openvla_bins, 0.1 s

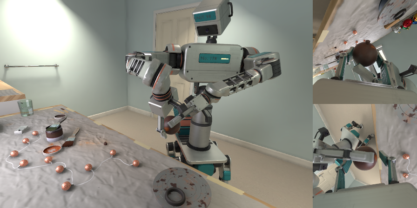R 60 88 661, 22 66 71, -56 69 -47, 100. L 57 89 660, -79 54 -29, 14 -30 -94, 77. Camera 443, 3 -96 -28

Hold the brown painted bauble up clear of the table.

124 122 122 127 127 127 177 128 128 128 129 127 128 120
